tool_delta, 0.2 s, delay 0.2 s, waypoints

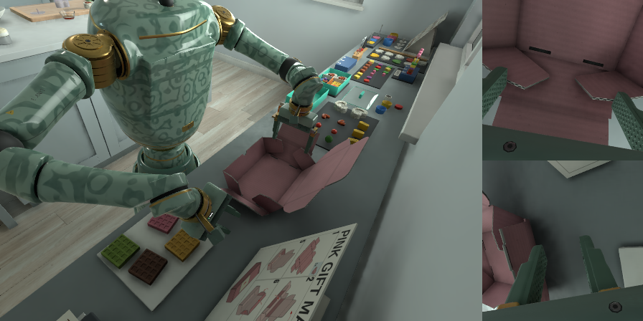R 16 529 357, 55 78 28, -48 58 -66, 36. L 210 520 676, 0 100 -1, -82 1 57, 110. Base. Camera 1389, 5 67 74, 100 -8 0

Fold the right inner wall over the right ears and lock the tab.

R500500501 L508504507498500501501 B500500500
